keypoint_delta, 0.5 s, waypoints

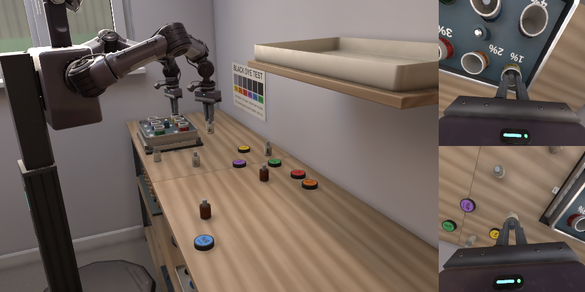R -66 420 1538, 0 100 0, -76 0 65, 12. L -254 466 1881, 0 100 0, -56 0 83, 15. Base. Camera 587, -2 33 94, 100 6 0

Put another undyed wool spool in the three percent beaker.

R387478650490500509509500493 L500500500 B500500500
